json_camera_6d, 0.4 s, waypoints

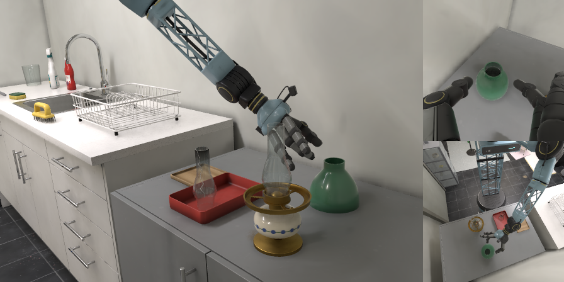R 276 16 1140, 75 64 -14, -40 29 -87, 87, tips 0 -57 176, 30 123 158, 0 54 178, -30 124 157. Camera 529, -6 -95 -29
{"arm": {"position": [0.276, 0.016, 1.140], "rotation": [0.518, -0.711, -0.476, -0.403, 0.287, -0.869], "gripper": 0.087, "thumb": [0.000, -0.057, 0.176], "index": [0.030, 0.123, 0.158], "middle": [0.000, 0.054, 0.178], "ring": [-0.030, 0.124, 0.157]}}

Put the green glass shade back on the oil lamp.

{"arm": {"position": [0.279, 0.018, 1.139], "rotation": [0.516, -0.713, -0.475, -0.397, 0.292, -0.870], "gripper": 0.088, "thumb": [0.000, -0.057, 0.176], "index": [0.030, 0.125, 0.157], "middle": [0.000, 0.055, 0.178], "ring": [-0.030, 0.125, 0.157]}}
